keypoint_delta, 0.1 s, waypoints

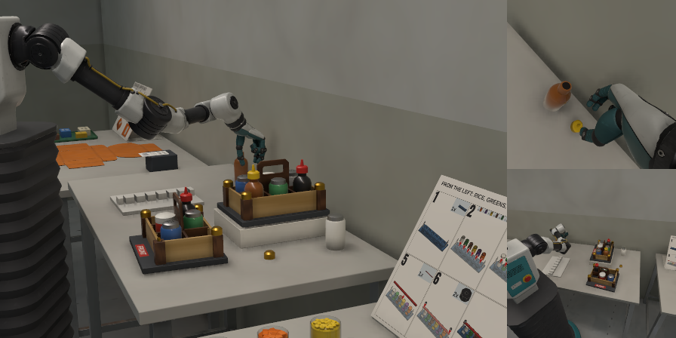R -24 491 2245, -1 100 0, 79 1 61, 43, tips 15 18 124, 24 76 126, 6 76 126, -10 40 66, -21 39 59. Base. Camera 1431, -1 23 97, 100 2 0

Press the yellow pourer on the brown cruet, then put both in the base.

R500532493506500504497499501t500500500i500500500r500500500l499501500 B500500501
